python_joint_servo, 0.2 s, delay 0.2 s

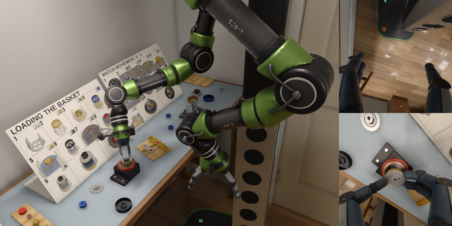R joints -51 12 74 40 -77 99, 325 187 921, 0 0 -100, 58 -81 0, 30, tips 0 -24 130, 12 23 131, -12 24 131. L joints -11 -60 119 9 -97 11, -16 223 913, 2 -1 -100, -100 -4 -2, 126, tips 0 75 145, 12 -74 147, -12 -74 147. Torso joints 823. Base. Camera -200 901 1649, 36 -77 -53, -92 -38 -7
right.servo_j([-0.885, 0.204, 1.299, 0.690, -1.350, 1.728])
right.gripper.move(0.030)
right.move_thumb(0.000, -0.024, 0.130)
right.move_index(0.012, 0.023, 0.131)
right.move_middle(-0.012, 0.024, 0.131)
left.servo_j([-0.187, -1.048, 2.084, 0.150, -1.697, 0.189])
left.gripper.move(0.126)
left.move_thumb(0.000, 0.075, 0.145)
left.move_index(0.012, -0.074, 0.147)
left.move_middle(-0.012, -0.074, 0.147)
torso.move(0.823)
base.move(0.000, 0.000, 0.000)

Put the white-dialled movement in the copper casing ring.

right.servo_j([-0.883, 0.219, 1.231, 0.699, -1.310, 1.691])
right.gripper.move(0.015)
right.move_thumb(0.000, -0.008, 0.121)
right.move_index(0.012, 0.010, 0.125)
right.move_middle(-0.012, 0.011, 0.125)
